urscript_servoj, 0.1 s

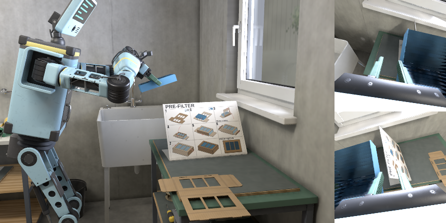R joints 87 24 -59 113 35 -105 -115, 544 -95 1155, 74 -1 -67, -1 -100 1, 38. L joints 93 26 -66 114 -141 101 71, 543 92 1152, 75 0 -67, 0 -100 0, 38. Torso joints 490. Base. Camera 300 -1711 1294, 17 97 -17, 98 -18 -1
servoj([1.5236, 0.4141, -1.0344, 1.9793, 0.6094, -1.8253, -2.0010]) # right
rq_move(166) # right
servoj([1.6158, 0.4578, -1.1587, 1.9889, -2.4686, 1.7556, 1.2400]) # left
rq_move(166) # left
set_torso([0.490])
set_base([0.000, 0.000, 0.0000])

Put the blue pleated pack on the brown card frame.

servoj([1.5249, 0.4045, -1.0372, 1.9790, 0.6071, -1.8250, -1.9946]) # right
rq_move(162) # right
servoj([1.6152, 0.4552, -1.1570, 1.9950, -2.4648, 1.7488, 1.2395]) # left
rq_move(162) # left
set_base([0.001, -0.008, -0.0004])
